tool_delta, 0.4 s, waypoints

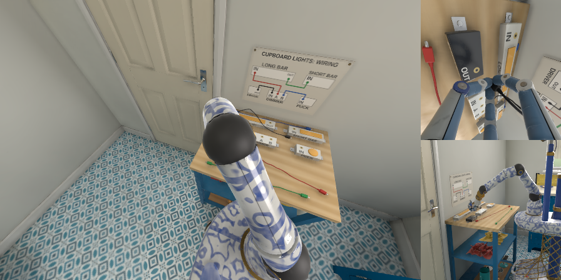R 126 567 557, 39 80 47, 69 -58 42, 5, tips 0 -6 144, 12 5 144, -12 5 145. Base. Camera 659, 0 80 60, 100 0 0

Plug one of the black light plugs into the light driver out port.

R489492512497497495495t500501499i489498495m513496493 B500500500
